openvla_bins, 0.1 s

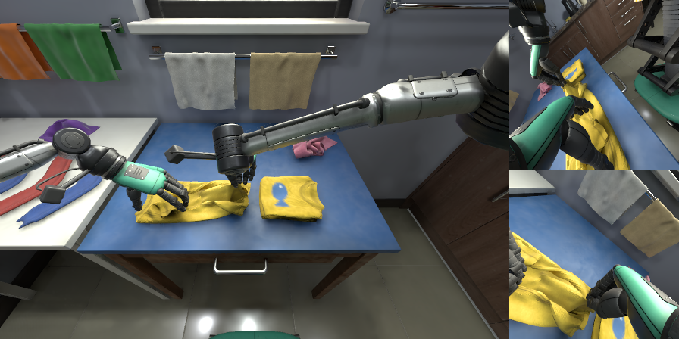R -53 33 496, -1 70 71, 0 -71 70, 0, tips 14 41 125, 21 49 125, 4 49 125, -12 47 122, -28 49 110. L -245 98 478, 0 71 71, -100 2 -2, 96, tips 15 12 123, 21 -105 124, 4 -106 125, -12 -107 122, -27 -102 104. Base. Head 0 33. Camera 1219, 0 -70 -71

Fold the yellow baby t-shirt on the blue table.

128 128 128 128 128 128 0 128 128 128 128 128 128 128 128 128 128 128 128 128 128 128 128 128 128 128 128 128 255 128 128 128 128 128 128 128 128 128 128 128 128 128 128 128 128 128 128 128 128
